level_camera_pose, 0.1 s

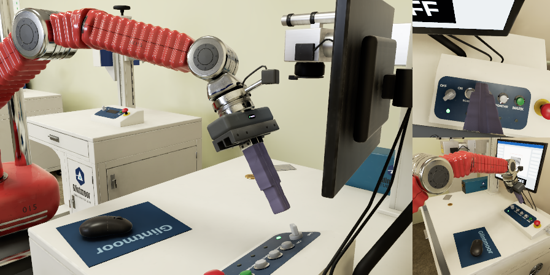R 121 248 561, 40 84 -36, -67 0 -74, 0. Camera 393, 0 23 97, 100 0 0
R530562390540584464433500426000

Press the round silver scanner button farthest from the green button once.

R531563390540584463433500426000
